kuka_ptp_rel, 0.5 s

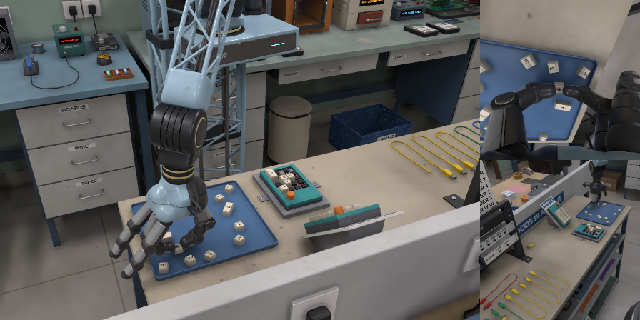R joints 22 53 -19 91 19 36 43, 664 -440 20, 1 -9 -100, -2 -100 9, 10, tips 0 -19 158, 30 114 166, 0 15 160, -30 119 162. Torso joints 564. Camera 1317 -691 686, -71 44 -55, 52 86 1

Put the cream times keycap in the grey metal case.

PTP_REL {A1 -7.73, A2 -6.95, A3 -2.12, A4 9.02, A5 -0.01, A6 -0.83, A7 5.88}
GRIP(6.4)
